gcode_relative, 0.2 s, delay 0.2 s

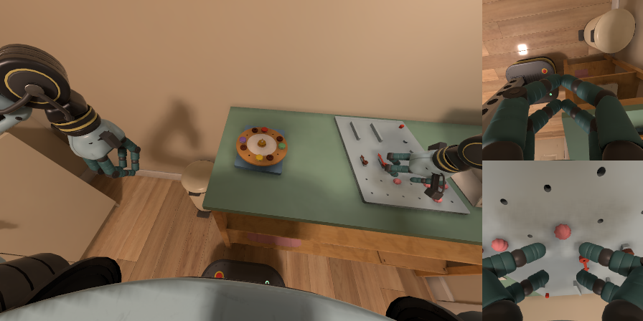R 449 -457 35, 37 -11 -92, 28 96 0, 32, tips 19 -24 109, 19 24 109, -19 24 109, -19 -24 109. L 323 315 127, 0 -1 -100, 98 -17 0, 0, tips 18 5 130, 19 -8 130, -19 -8 130, -19 6 130. Base. Camera 126 8 455, 60 6 -80, 11 -99 0

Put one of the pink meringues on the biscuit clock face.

T1 G91 G1 X0.4 Y0.3 Z-3.8 A0.0 B0.0 C0.0 S23.5
T1 M100 (thumb) 0.0 1.0 0.0
T1 M100 (index) 0.0 -1.4 -0.3
T1 M100 (middle) 0.0 -1.4 -0.3
T1 M100 (ring) 0.0 1.4 -0.3
